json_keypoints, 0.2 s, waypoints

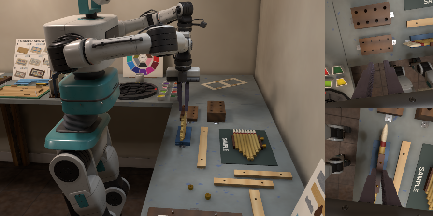R 408 31 138, 0 0 -100, 100 -4 0, 13. L 408 269 250, 0 0 -100, -4 -100 0, 24. Base. Camera 447 -1201 628, -9 92 -37, 100 9 -3
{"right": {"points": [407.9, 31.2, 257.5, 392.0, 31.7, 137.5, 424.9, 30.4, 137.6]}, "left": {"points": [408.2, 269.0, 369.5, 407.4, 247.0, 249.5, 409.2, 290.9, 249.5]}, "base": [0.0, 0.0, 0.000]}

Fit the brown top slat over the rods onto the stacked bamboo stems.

{"right": {"points": [408.0, 30.2, 257.0, 398.6, 30.4, 137.0, 418.6, 29.6, 137.1]}, "left": {"points": [408.2, 268.9, 369.3, 407.4, 246.9, 249.3, 409.2, 290.7, 249.3]}, "base": [0.1, 0.1, 0.000]}
